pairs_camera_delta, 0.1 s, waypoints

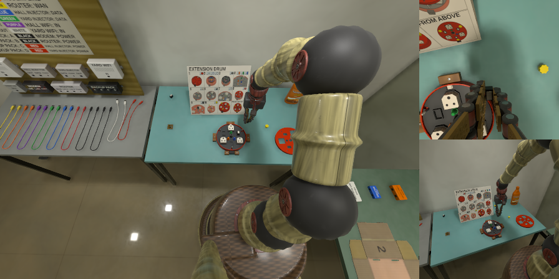R 206 -110 915, 2 44 90, 99 13 -8, 11. Base. Camera 860, 0 -45 -89

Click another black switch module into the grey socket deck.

position x=-43 y=+43 z=-23 rotation rx=-0.6 ry=-1.9 rz=-2.6 grip=-11 | base forward=+0 left=+1 turn_left=+0.0
